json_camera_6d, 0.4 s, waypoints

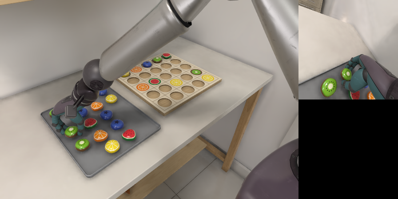R -238 94 649, -1 78 63, -97 -15 17, 36, tips 15 20 124, 24 71 125, 6 70 126, -10 40 60, -21 40 55. Camera 1256, 0 -78 -62
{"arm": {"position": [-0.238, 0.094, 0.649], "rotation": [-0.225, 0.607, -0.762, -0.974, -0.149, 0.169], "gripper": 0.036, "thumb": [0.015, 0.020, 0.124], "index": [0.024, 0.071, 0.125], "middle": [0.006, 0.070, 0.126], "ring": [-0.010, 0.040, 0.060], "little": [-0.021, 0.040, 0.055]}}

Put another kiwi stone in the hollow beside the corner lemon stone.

{"arm": {"position": [-0.199, 0.024, 0.678], "rotation": [-0.226, 0.608, -0.761, -0.974, -0.148, 0.171], "gripper": 0.021, "thumb": [0.016, 0.031, 0.122], "index": [0.023, 0.066, 0.124], "middle": [0.006, 0.065, 0.124], "ring": [-0.010, 0.041, 0.058], "little": [-0.021, 0.041, 0.052]}}
